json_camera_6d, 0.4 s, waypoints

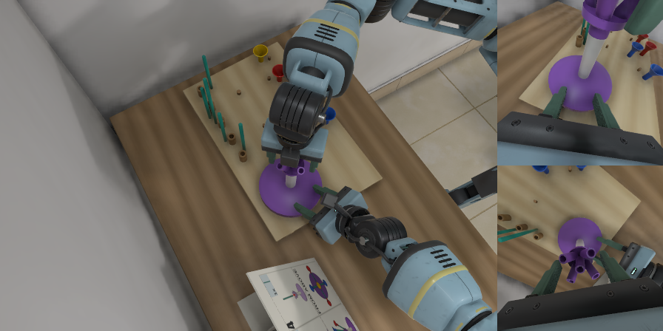R 88 -8 875, 6 38 92, 96 21 -15, 72. L 133 74 964, -51 -27 82, 72 -65 23, 50. Base. Camera 973, -6 -39 -92
{"right": {"position": [0.088, -0.008, 0.875], "rotation": [0.256, -0.898, 0.358, 0.965, 0.214, -0.153], "gripper": 0.072}, "left": {"position": [0.133, 0.074, 0.964], "rotation": [-0.471, -0.709, -0.525, 0.722, -0.652, 0.233], "gripper": 0.050}, "base": [0.000, 0.000, 0.000]}

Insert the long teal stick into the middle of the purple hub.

{"right": {"position": [0.063, -0.048, 0.833], "rotation": [0.121, -0.944, 0.308, 0.992, 0.103, -0.076], "gripper": 0.032}, "left": {"position": [0.134, 0.080, 0.979], "rotation": [-0.487, -0.715, -0.501, 0.721, -0.653, 0.232], "gripper": 0.050}, "base": [0.000, 0.000, 0.000]}
